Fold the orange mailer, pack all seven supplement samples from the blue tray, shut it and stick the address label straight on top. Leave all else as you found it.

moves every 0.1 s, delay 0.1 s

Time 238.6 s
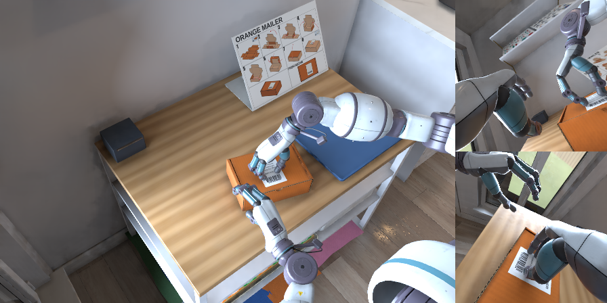C552 R533774443503600495407501463031t521532653i530583654m506582653e665737455 L512759405450553569531585457069t522487653i530397654m505397654e529763243

R503494493499507499500 L492491491
R505499489499510500500
R504510492500507500500m500499500
R502516498
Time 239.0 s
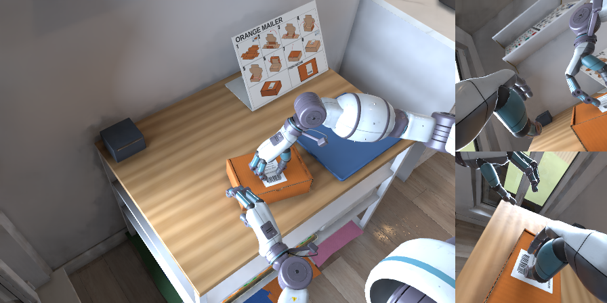C552 R535773440503600494404502472033t521531654i530584654m505585655e668738454 L508754401450553569531585457069t522487653i530397654m505397654e524758238

R500518501
R501514501m501501501
R501503501
R502495499499502499500
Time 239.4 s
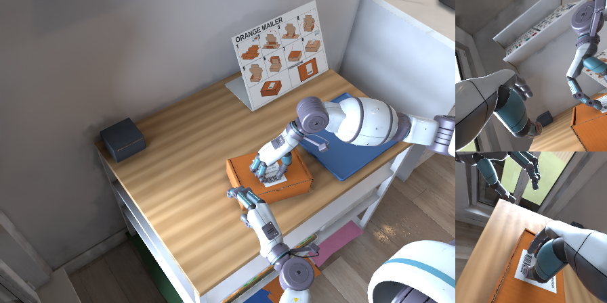C552 R534774439503600495404501473033t521531654i530584654m506583653e668739453 L508754401450553569531585457069t522487653i530397654m505397654e525758238

R504493494499507500500
R505498490499510500500 L500499500
R504510492
R501517497500502500500
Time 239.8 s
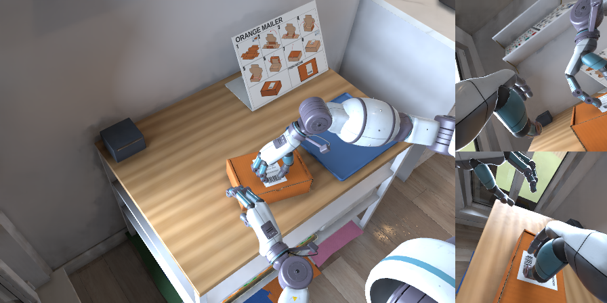C552 R536772438503600494402502481033t521531654i530584654m506585655e670739453 L508754401450553569531585457069t522487653i530397654m505397654e524758238

R499517500
R501519501m499501501
R501519501
Rm499502502
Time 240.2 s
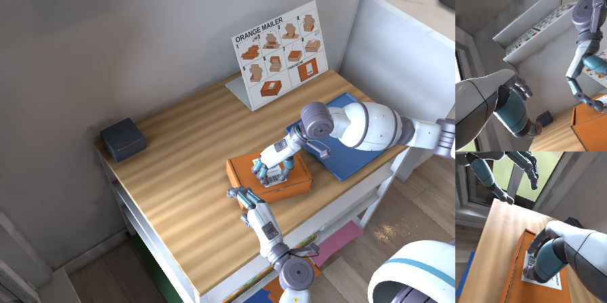C552 R535774436502600495401501483033t521531653i530584654m506583653e670740452 L508754401450553569531585457069t522487653i530397654m505397654e524758238

Rt501502499
Rm499503503
hold
R502519502m500505504
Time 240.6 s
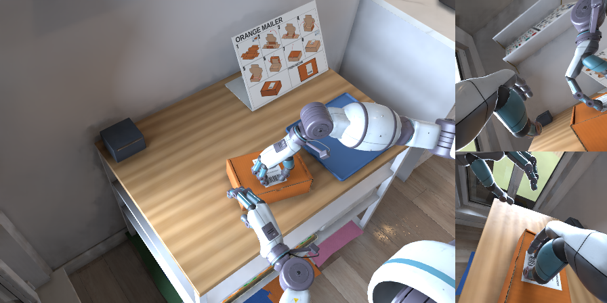C552 R535774436502600495402501483033t521530653i530583654m506582653e670741452 L508754401450553569531585457069t522487653i530397654m505397654e525758238

Rt501504500 L498499502
L498499503
Rt501505500i500501501m499506504 L498499503
hold
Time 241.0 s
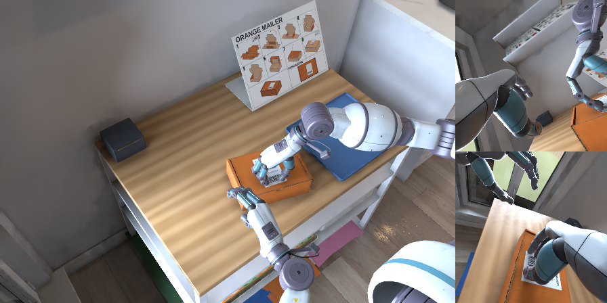C552 R535774436502600495402501482033t521530653i530584654m506582653e670741452 L508754401450553569531585457069t522487653i530397654m505397654e524758238

Rm499507505
R501519502t501504501i500503501m499509505 L498501502
R501509502t501500501i501507501m499513505
R501495502t501495500i501512500m499519504
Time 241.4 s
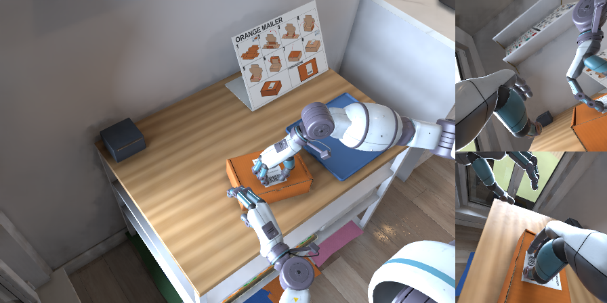C552 R536774436502600495402501482032t521531654i530584655m506583654e671741452 L508754401450553569531585457069t522487653i530397654m505397654e524758238

R506480506t501488500i501515499m500524503
R514467512t500486500i500511499m500525501
R524465516t500487500i499508500m501507498e520477513
R531471519i499504500m500498498
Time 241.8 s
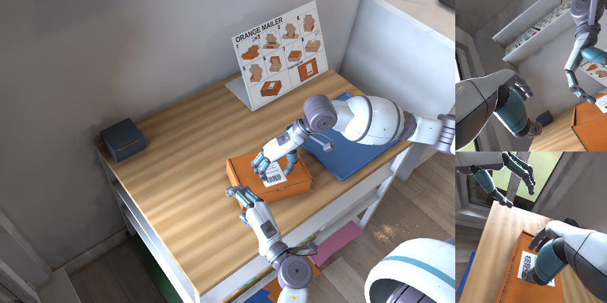C552 R538767439503600494402502483061t522521654i531599655m505607657e672737454 L507754402450553569531585457069t522487653i530397654m505397654e524758238

R535477522m500494498
R538483524m500496499
R538484525
R539485525
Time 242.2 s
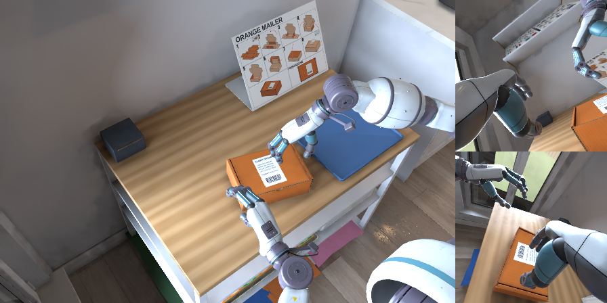C552 R552756448502600494402501483070t522513654i530603655m506604655e686728458 L508754401450553569531585457069t522487653i530397654m505397654e524758238

R539484524
R538484524
R527489517
R512496508
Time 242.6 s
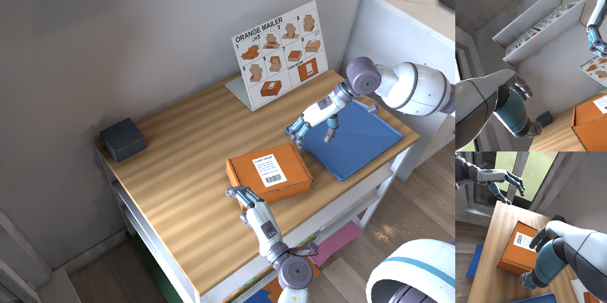C552 R570748459502600494402501483070t522513654i530603655m506603655e704718457 L508754401450553569531585457069t522487653i530397654m505397654e524758238

hold
hold
hold
hold
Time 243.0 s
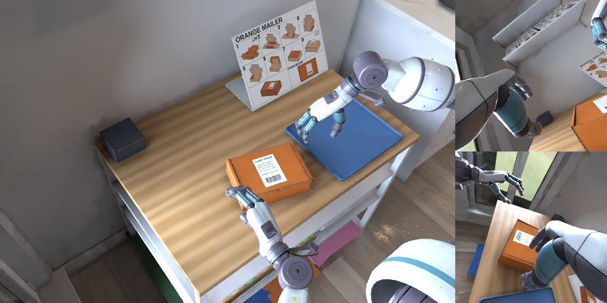C552 R571747460503600494402502483070t522513654i530603655m506603655e704718457 L508754401450553569531585457069t522487653i530397654m505397654e524758238

R501502500
hold
R500502500
hold
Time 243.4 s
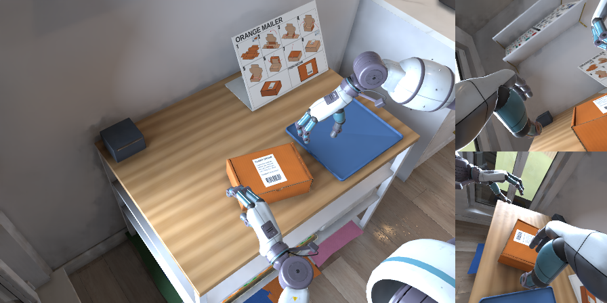C552 R572747460503600494402502483070t522513654i530603655m506603655e704718457 L508754401450553569531585457069t522487653i530397654m505397654e524758238

hold
hold
hold
hold
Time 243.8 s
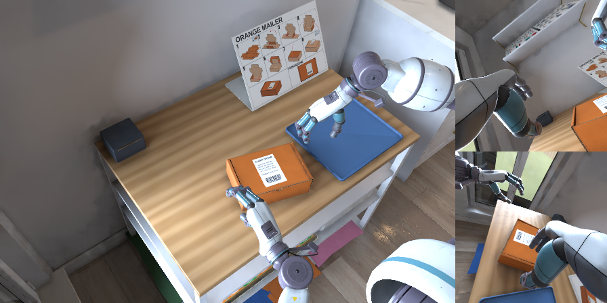C552 R572748460503600494402502483070t522513654i530603655m506603655e704718457 L508754401450553569531585457069t522487653i530397654m505397654e524758238

hold
hold
hold
hold
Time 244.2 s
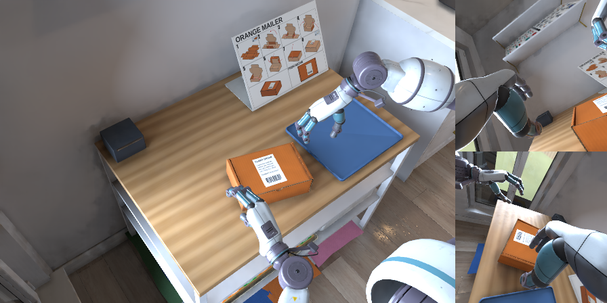C552 R572748460503600494402502483070t522513654i530603655m506603655e704718457 L508754401450553569531585457069t522487653i530397654m505397654e524758238

done
